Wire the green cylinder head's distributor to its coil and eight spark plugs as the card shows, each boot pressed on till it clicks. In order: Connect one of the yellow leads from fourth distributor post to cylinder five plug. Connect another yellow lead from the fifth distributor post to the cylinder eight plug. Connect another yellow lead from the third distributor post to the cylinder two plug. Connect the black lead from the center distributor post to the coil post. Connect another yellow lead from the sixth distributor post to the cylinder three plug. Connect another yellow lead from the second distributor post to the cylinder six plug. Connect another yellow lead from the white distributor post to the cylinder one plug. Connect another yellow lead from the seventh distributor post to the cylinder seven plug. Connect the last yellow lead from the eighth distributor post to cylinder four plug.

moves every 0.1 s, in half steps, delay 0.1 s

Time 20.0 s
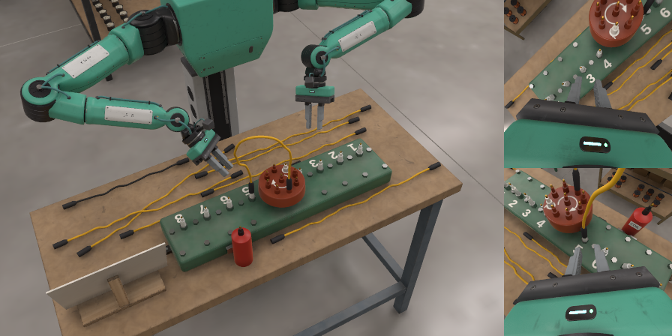C546 R465787521563571469468487406025e341721536 L535777557496587450411520541025e611713637

R465468489501482524500e495454509 L618494567533520480500
R463468489501482522500 L618494565533520480500
R463468489503482523500 L620494565533518478500
R466470483503482525500 L619492559533518478500
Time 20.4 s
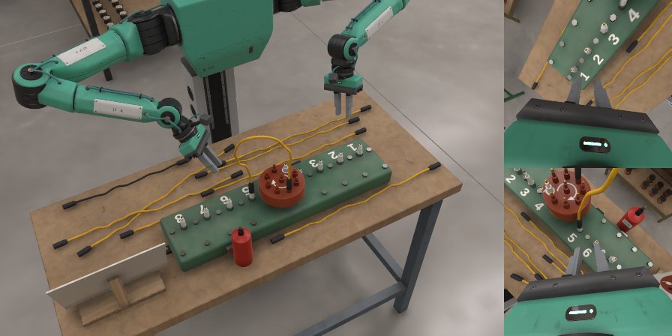C546 R458780519554581477483484403025e338713540 L560777570505596471421522558025e615709657

R473474476500480528500 L617492546533518478500e503492539
R483482459502476533500 L618494522533518478500e499490506
R498492441503472537500 L614496494531518480500e496484473
R506498424502468541500 L613496471531518480500
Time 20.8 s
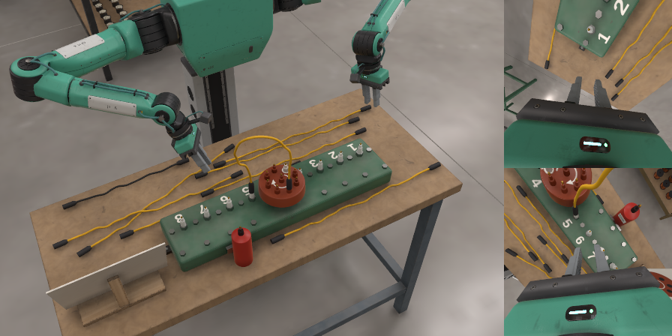C546 R452775513540591485501483401025e340707538 L584776579518598492433518572025e616708665

R509500417500466542500 L612496461529516480500
R513500417500468542500e608462446 L609494458529516480500
R519500422500470540500e616466451 L602494460527516480500
R538500433500474532500e619478456 L587496457521514483500
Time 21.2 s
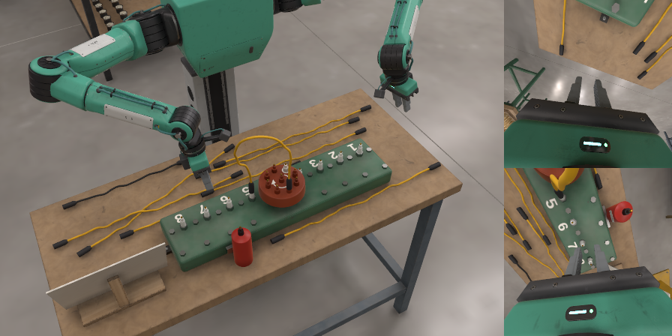C546 R454775496513599494529490405025e359699527 L607776572531595510445509583025e614705655

R562502444501480524500e627490459 L567500457516510486500
R589506456500488516500e630500465 L546502458512508489500
R608508464499494510500e637508472 L532504458509506493500
R617510472499496506500e638516481 L526508459505504495500
